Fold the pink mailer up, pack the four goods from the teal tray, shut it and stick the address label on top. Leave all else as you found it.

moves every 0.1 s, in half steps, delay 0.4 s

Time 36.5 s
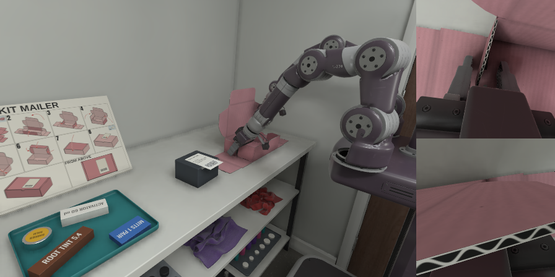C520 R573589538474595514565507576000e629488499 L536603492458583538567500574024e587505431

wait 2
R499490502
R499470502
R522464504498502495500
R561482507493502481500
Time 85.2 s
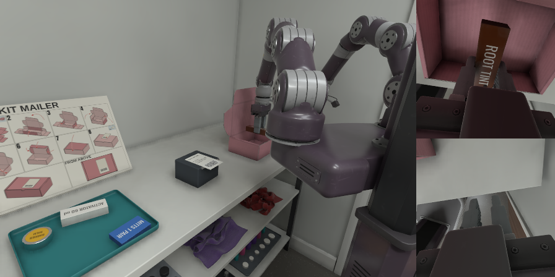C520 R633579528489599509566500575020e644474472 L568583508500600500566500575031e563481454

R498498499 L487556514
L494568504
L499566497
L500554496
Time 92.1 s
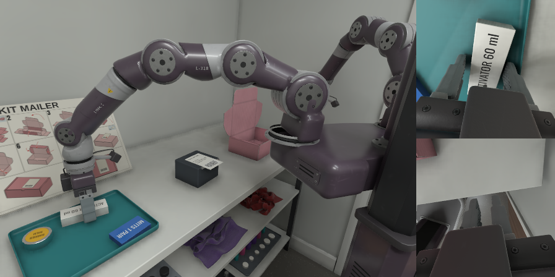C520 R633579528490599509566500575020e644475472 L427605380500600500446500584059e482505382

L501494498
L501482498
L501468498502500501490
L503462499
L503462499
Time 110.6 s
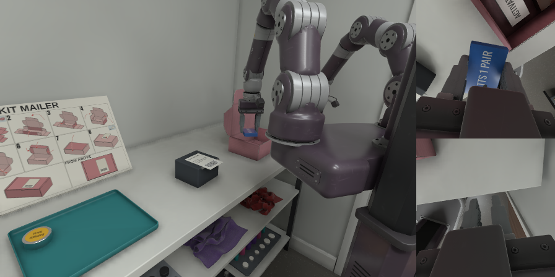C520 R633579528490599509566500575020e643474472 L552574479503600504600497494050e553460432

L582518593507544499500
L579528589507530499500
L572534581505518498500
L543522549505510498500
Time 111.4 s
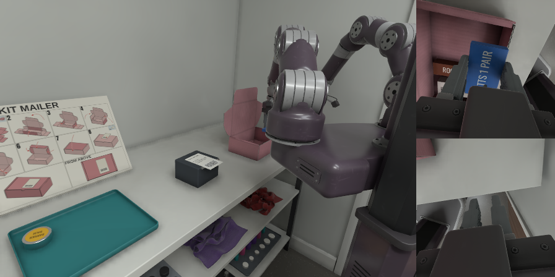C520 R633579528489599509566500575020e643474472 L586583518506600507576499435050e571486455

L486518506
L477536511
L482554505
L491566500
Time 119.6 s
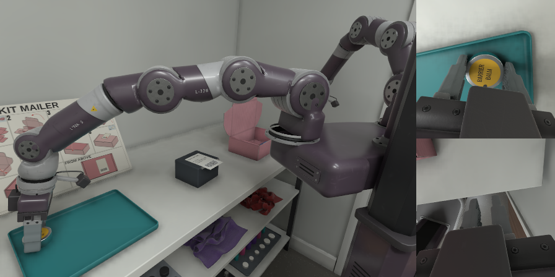C520 R633579528490599509566500575020e644475472 L409604355482598491456500590054e481518371

L503460499
L503462499
L503476499
hold
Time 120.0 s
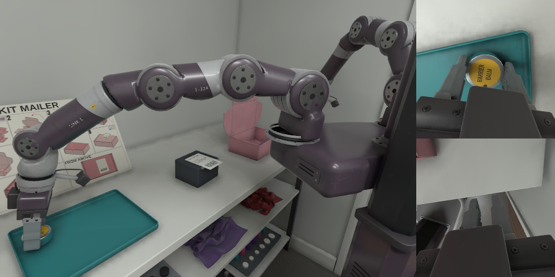C520 R632579528490599509566500575020e644475472 L409602355482598491456500590054e481517371

hold
hold
hold
hold
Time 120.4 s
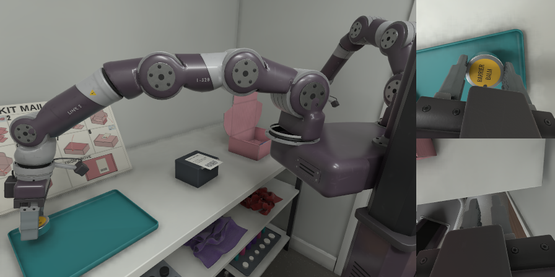C520 R633579528490599509566500575020e644475472 L410596355482598491456500590054e482511371

L504496500
hold
L504496500
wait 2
L532476535500508500500
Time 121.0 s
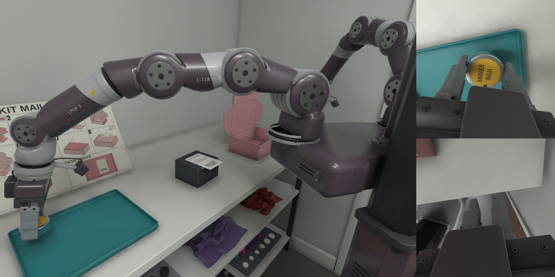C520 R633579528490599509566500575020e644475472 L410596355482598491456500590054e482511371

L561454572500516500500
L578450587501518498500
L584460589503518495500
L584470587503518495500
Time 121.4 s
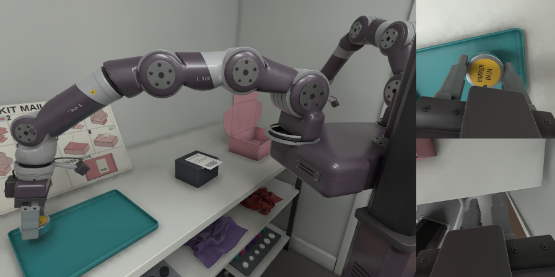C520 R632579528490599509566500575020e644475472 L411596356482598491457500590054e482510371

L583474585502518496500
L587474582502518496500
L591472584502520496500
L591474582502520496500
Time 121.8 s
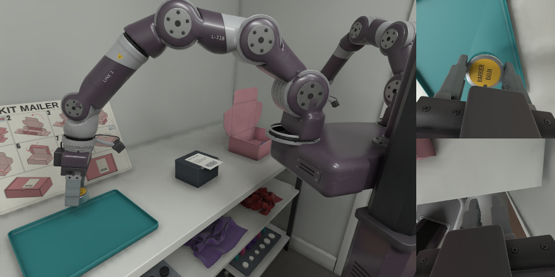C520 R633579528490599509566500575020e644475472 L427587375481598493470500595054e490487380

L591476579502518496500
L592478580502518496500
L593480578502518496500
L594480577502518496500
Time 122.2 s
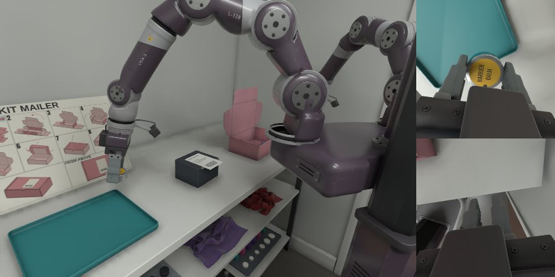C520 R633579528490599509566500575020e643475472 L445581393481598496484501599054e500473390

L596480577501518498500
L597482576501520498500
L597484576502518496500
L596486577502518496500
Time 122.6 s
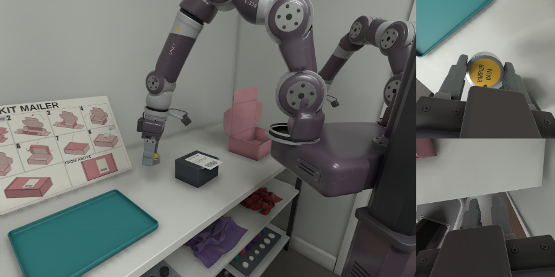C520 R633579528490599509566500575020e643475472 L465577411482598499497501600054e512464398

L594488577502520496500
L596490577502520496500
L596490577503518499500
L593492578503518499500
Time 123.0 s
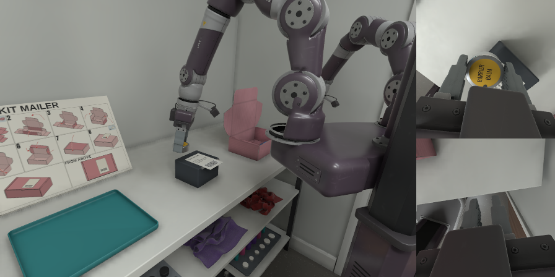C520 R633579528490599509566500575020e643475472 L486573428482598501511501599054e526458406

L592494580502518496500
L591498582502518496500
L589500583503520499500
L587500586503520499500
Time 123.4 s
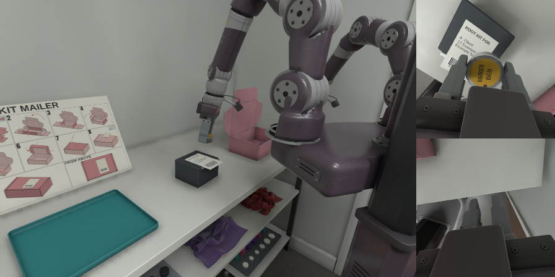C520 R633579528490599509566500575020e643475472 L506571445482598504525501597054e538456411

L585500590503518499500
L583502591503518499500
L582506593503518499500
L579508594503518499500
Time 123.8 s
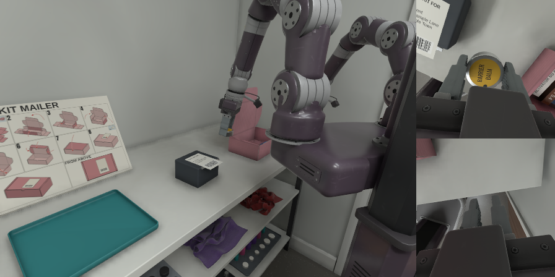C520 R633579528490599509566500575020e643475472 L526570464482598506538501592054e547457419

L576510595503520499500
L574512596503520499500
L571514597503518499500
L569518600504516500500
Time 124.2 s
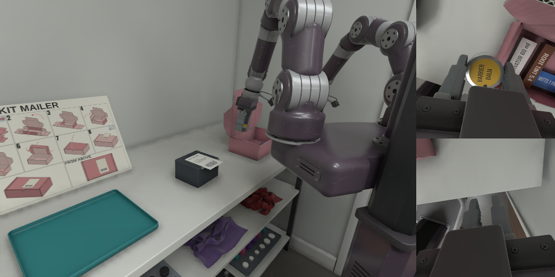C520 R633579528490599509566500575020e643475472 L544572484483598509550501586054e555462431

L567522601504512500500
L561532598503508499500
L552540590
L532528553
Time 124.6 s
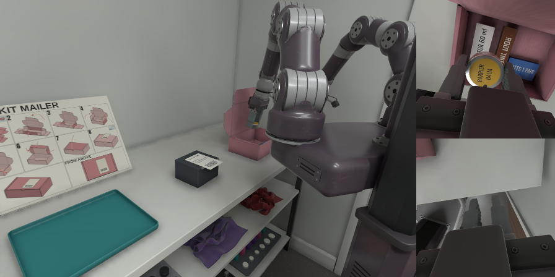C520 R633579528490599509566500575020e643475472 L560575505484598511562501579054e563472444

L510508516504502500500
hold
hold
hold
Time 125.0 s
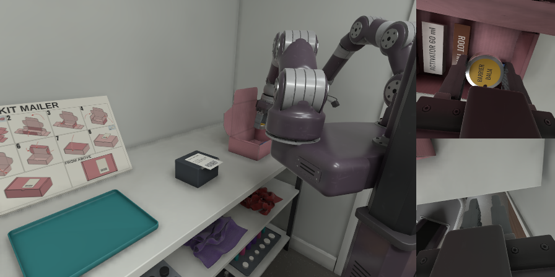C520 R633579528489599509566500575020e644475472 L572582525484598512565501576054e570491457

hold
L497500501
hold
hold
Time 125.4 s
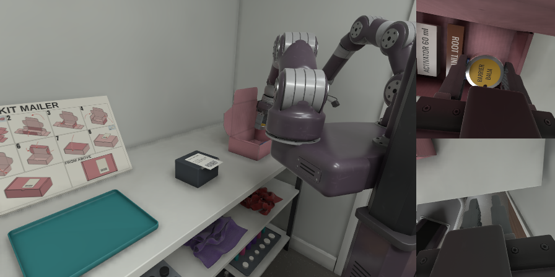C520 R633579528489599509566500575020e644474472 L573582526484598514565500576054e571493458

L497498496
hold
hold
L490518506
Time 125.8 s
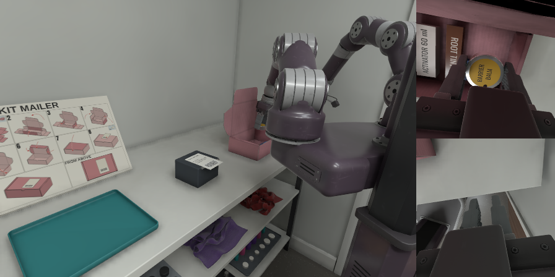C520 R633579528489599509566500575020e644475472 L573583526484598514565500576054e571494458

L484540515
L487558509
L495566502
L498564499
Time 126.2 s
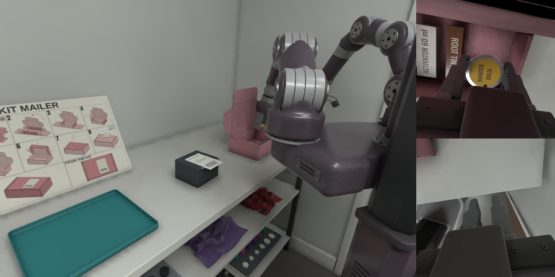C520 R633579528489599509566500575020e644475472 L572583527484598514566500576054e571493458

L499552497
L499538497
L499524497
L499510497
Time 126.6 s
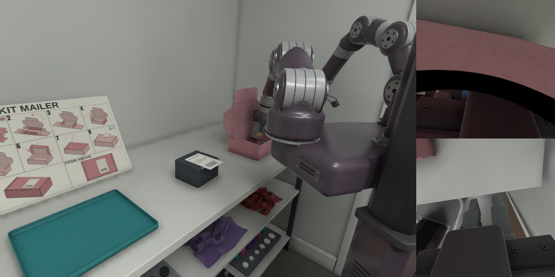C520 R633579528489599509566500575020e644475472 L570597529484598513565501576054e570504461

L499500497500500500510
hold
hold
hold
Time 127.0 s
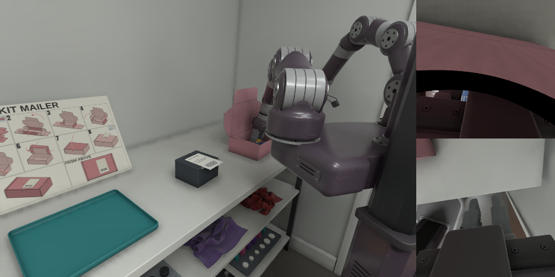C520 R633579528489599509566500575020e644475472 L570605529484598514565500576054e570511462

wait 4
L498498495
L498496495
hold
L499498497
hold
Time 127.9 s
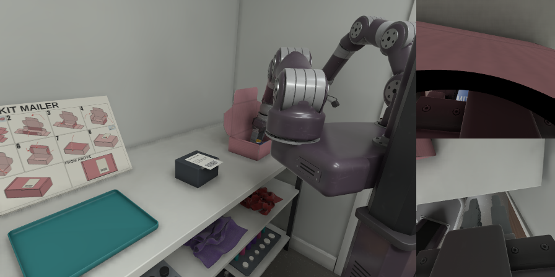C520 R633579528489599509566500575020e644475472 L570605529484598513565500576064e570511463

L499492497
L499458497
L499422497
L500404496
R499492493502502501480 L498406490500504500488
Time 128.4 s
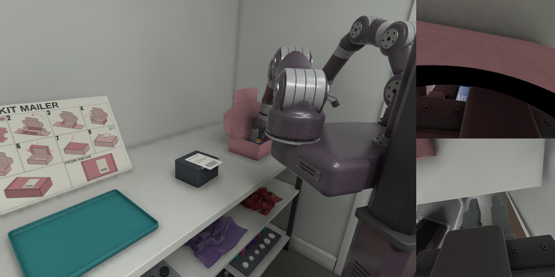C520 R633579528489599509566500575020e644475472 L570604528484598513565500576064e570511462

R493468477503512499500 L495422469500524496500
R487440458503524499500 L490440442499544493500
R480420439502532501500 L488444428501552494500
R479410432502536501500 L488446428501554494500
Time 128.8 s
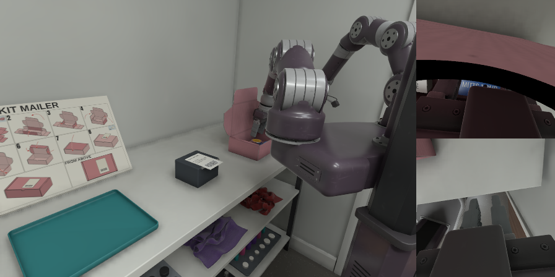C520 R633579528489599509566500575020e644475472 L570591528484598514566500575064e570500460

R479408432502536501500 L489448430501554494500
R480408435502536501500 L488448432503554495500
R480408435503538504500 L484446432502556496500
R481408433503538504500 L483446434502556496500
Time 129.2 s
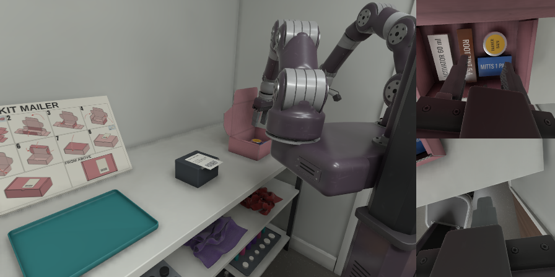C520 R631568520491599513577499564000e643464461 L569576518492598519584496555052e566480450

R481408433501532503500 L482448436504554495500
R481414438501524503500 L480448435506552496500
R488450461499514502500 L482446431504546497500
R496484485 L484448432502538496500
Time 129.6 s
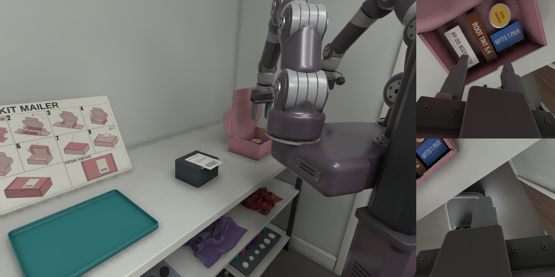C520 R626548506494598518592498539000e643451440 L566565504504597522599492515052e561465437

R501498498 L489468459501522498500
hold
hold
hold
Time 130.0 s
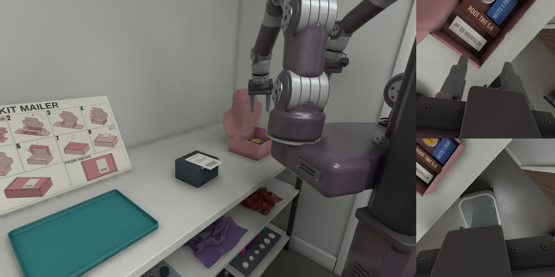C520 R623531493496598521598500521000e646445423 L562553489515596523597490476052e556455422

hold
L502498496500502500500
R499494497 L502494496
R501484498e500484500 L501482498500500500500e500484500
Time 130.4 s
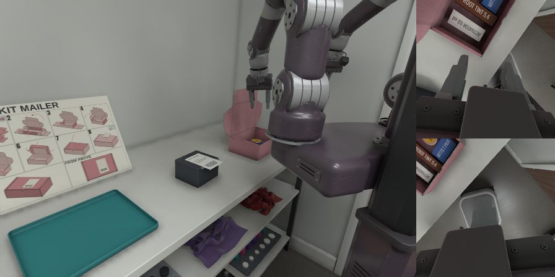C520 R623531493496598520598500521000e646445423 L561549484518596522594490467052e556452416

R501474498e500472500 L499472497e499474502
R501474498e500474500 L499476497e499474502
Re500488500 L501488498
hold
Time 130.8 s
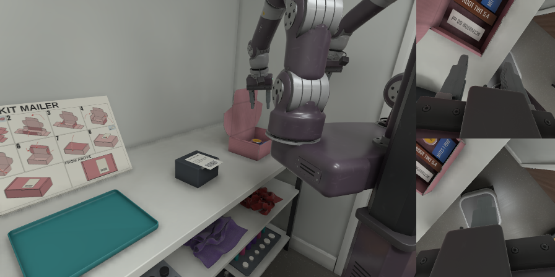C520 R623531493496598520598500521000e646445423 L561549484519596521594489466052e556452416

hold
hold
hold
B501498506
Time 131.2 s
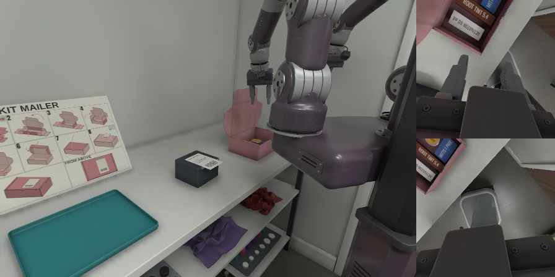C520 R623526493496598520598500521000e646440423 L561544484519596521594489467052e556448416

R499498497 B503493517
B505487530
B507481541
B510477552
B512473561
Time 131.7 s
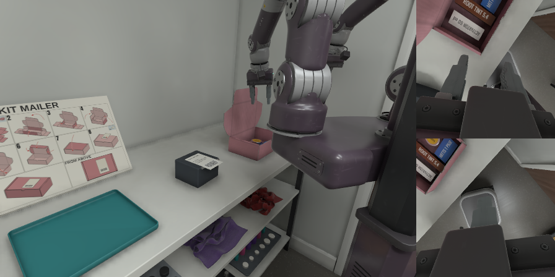C520 R622526494496598520598500522000e646440424 L560544484518596522594489467052e556448416

B513471568
B513469572
B514468574
B514468574
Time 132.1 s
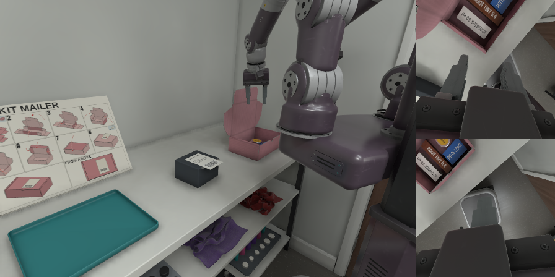C520 R615526500493598520594500534000e647440433 L555544483516596524597489479052e559448415

B513470570
B512472565
B511475557
B509479548
